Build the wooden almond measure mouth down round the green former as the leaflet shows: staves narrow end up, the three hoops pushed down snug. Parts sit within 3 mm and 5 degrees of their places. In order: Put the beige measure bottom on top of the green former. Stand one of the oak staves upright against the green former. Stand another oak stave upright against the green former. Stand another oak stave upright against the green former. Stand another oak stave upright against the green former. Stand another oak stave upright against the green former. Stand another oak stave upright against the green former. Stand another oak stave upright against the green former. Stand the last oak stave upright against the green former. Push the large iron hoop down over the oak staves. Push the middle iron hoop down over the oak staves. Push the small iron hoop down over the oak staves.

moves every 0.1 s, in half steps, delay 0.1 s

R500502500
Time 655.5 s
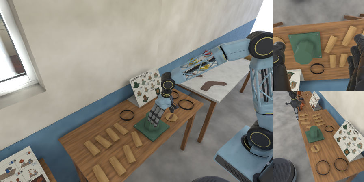C536 R547697451500600500420500440152t500408676i530590678m500590678r470590678e645567437

Ri500503499r500503499
Ri500513494r500513494
Ri500520490r500520490
Ri500527483r500527483
Ri500521485r500521485
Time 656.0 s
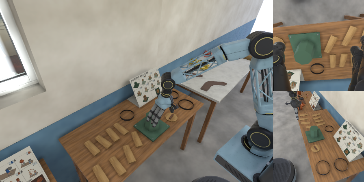C536 R547697451500600500420500440152t500408676i530606671m500590678r470606671e645567437

Ri500514489r500514489
Ri500507494r500507494
hold
hold
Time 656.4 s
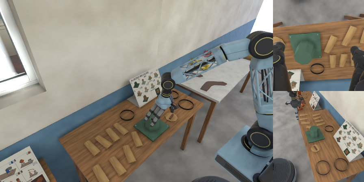C536 R547697451500600500420500440152t500407676i530624658m500590678r470624658e645567437

B504500504
B514500514
B528501529
R497504501 B541502543
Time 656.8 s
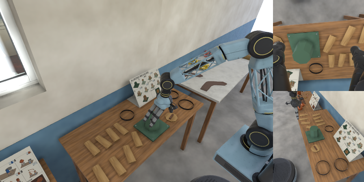C536 R544697450500600500422500438152t500407676i530624657m500590678r470624657e643567438

R496504498 B552503555
B561503562
B566504568
B568504570
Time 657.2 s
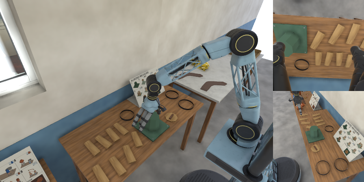C536 R523697442500600500432500426152t500407676i530624657m500590678r470624657e624567445

B565504569
B560503562
B552503553
B541502541
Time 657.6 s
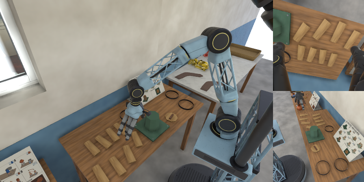C536 R499698429500600500447500415152t500407676i530624657m500590678r470624657e597568451

B526501527
B512501512
R505500503
hold
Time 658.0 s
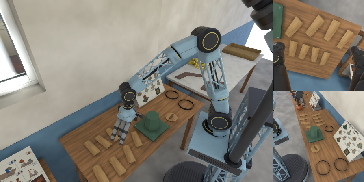C536 R491697423500600500453500412152t500407676i530624657m500590678r470624657e585568452

hold
hold
R513508513500506500500t500503500m500497500
R526514529500512500500t500507500m500493500
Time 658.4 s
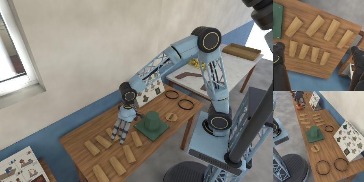C536 R491698424500600500453500412152t500408676i530624657m500590678r470624657e585567452

R539520547500516500500t500510500m500491500
R546522555500520500500t500510500m500490500
R554528565500524500500t500509499m500490499
R563530572500528500500t500508499m500490499
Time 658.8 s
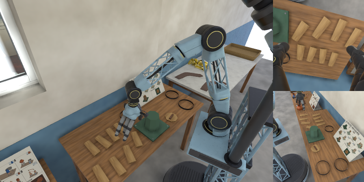C536 R499701433500600500442500418136t500419676i530624657m500578679r470624657e590565452

R568534579500530500500t500507500m500490500
R568534579498532499500t500506500m500490500
R568534579498532499500t500507500m500489500
R568534579500532500500t500508500m500489500
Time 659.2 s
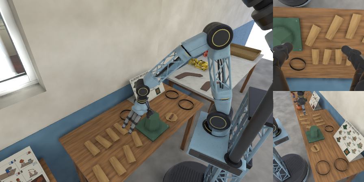C536 R512708449500600499426499433115t500427676i530624657m500565678r470624657e598563452

R568532579501532498500t500508499m500489500
R568532579501532498500t500508499m500489500
R567534581501532498500t500508500m500488498
R568534579500532500500t500509500m500488493
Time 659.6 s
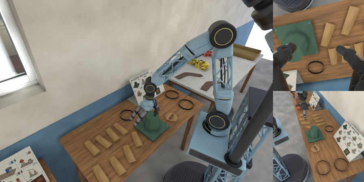C536 R526714465500600498413499451092t500436676i530624657m500552678r470624657e604562454

R568532579500532500500t500509500m500488488
R566534578500534500500t500510500m500490485
R566536578503534499500t500509500m500491489
R566536578503532499500t500510495m500491494
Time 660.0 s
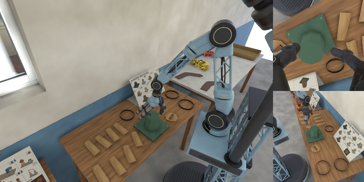C536 R539721481499600498404498472066t500446676i530624657m500535663r470624657e607561457

R569536577501532498500t500511490m500497498
R566538578500532500500t500511486m500496500
R567542576501532498500t500510486m500496500
R566542573503532499500t500510491
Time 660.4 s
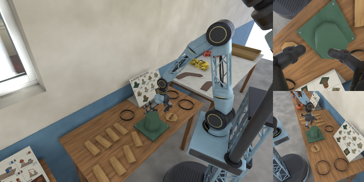C536 R552728496499600498400499495045t500461665i530624657m500529660r470624657e607562463

R567544572503530499500t500508496m500498500
R567548572503530499500t500502502
R566552569501530498500t500498503i500497503m500492497r500497503
R564556568501530498500t500503500i500501500m500500501r500501500
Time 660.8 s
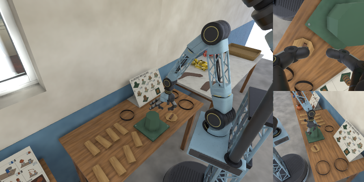C536 R565737511499600498401499516035t500468659i530624657m500526660r470624657e606565473

R562560564503530499500m500502501
R560566559503528499500i500501499m500504501r500501499
R555570552503528499500
R548572547503526499500
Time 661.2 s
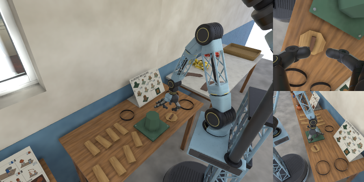C536 R578749524499600499407500536032t500471658i530624658m500526660r470624658e604572488

R538568537503524499500i500502498r500502498
R526564524501520498500
R516556513501516498500
R507548508503514499500
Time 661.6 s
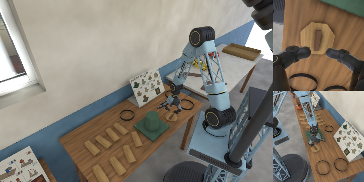C536 R585762530500600499414500551032t500471658i530623659m500527660r470623659e601581503

R503530504503508499500i500503497r500503497
hold
hold
hold
